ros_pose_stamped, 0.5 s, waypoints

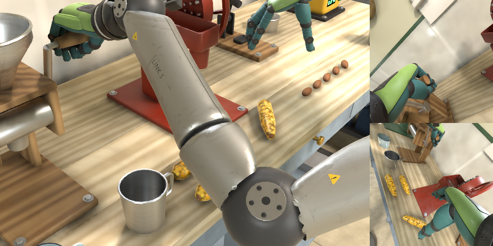R 462 0 232, 0 0 -100, 89 45 0, 96, tips 15 -12 123, 21 106 124, 4 106 125, -13 107 122, -28 104 102. L 737 288 256, 45 -3 -89, -88 16 -45, 0, tips 15 -46 122, 21 -50 126, 6 -48 125, -12 -46 122, -27 -53 109. Camera 180 788 605, 45 -69 -57, -84 -55 0
right_pose: {position: {x: 0.4616, y: 0.0001, z: 0.2318}, orientation: {x: 0.524, y: 0.852, z: 0.000, w: 0.001}}
right_gripper: {position: 0.0960}
right_thumb: {thumb_x: 0.0149, thumb_y: -0.0120, thumb_z: 0.1231}
right_index: {index_x: 0.0211, index_y: 0.1056, index_z: 0.1242}
right_middle: {middle_x: 0.0039, middle_y: 0.1063, middle_z: 0.1253}
right_ring: {ring_x: -0.0126, ring_y: 0.1067, ring_z: 0.1216}
right_little: {little_x: -0.0282, little_y: 0.1043, little_z: 0.1022}
left_pose: {position: {x: 0.7375, y: 0.2876, z: 0.2561}, orientation: {x: -0.629, y: 0.742, z: -0.162, w: 0.166}}
left_gripper: {position: 0.0000}
left_thumb: {thumb_x: 0.0145, thumb_y: -0.0460, thumb_z: 0.1221}
left_index: {index_x: 0.0212, index_y: -0.0505, index_z: 0.1257}
left_middle: {middle_x: 0.0059, middle_y: -0.0485, middle_z: 0.1246}
left_ring: {ring_x: -0.0124, ring_y: -0.0465, ring_z: 0.1218}
left_little: {little_x: -0.0275, little_y: -0.0527, little_z: 0.1089}

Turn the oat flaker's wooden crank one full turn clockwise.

right_pose: {position: {x: 0.4618, y: 0.0000, z: 0.2317}, orientation: {x: 0.524, y: 0.852, z: 0.000, w: 0.000}}
left_pose: {position: {x: 0.8286, y: 0.2718, z: 0.2466}, orientation: {x: -0.626, y: 0.729, z: -0.194, w: 0.200}}
left_thumb: {thumb_x: 0.0151, thumb_y: -0.0522, thumb_z: 0.1182}
left_index: {index_x: 0.0212, index_y: -0.0424, index_z: 0.1227}
left_middle: {middle_x: 0.0031, middle_y: -0.0465, middle_z: 0.1237}
left_ring: {ring_x: -0.0124, ring_y: -0.0464, ring_z: 0.1218}
left_little: {little_x: -0.0275, little_y: -0.0520, little_z: 0.1089}
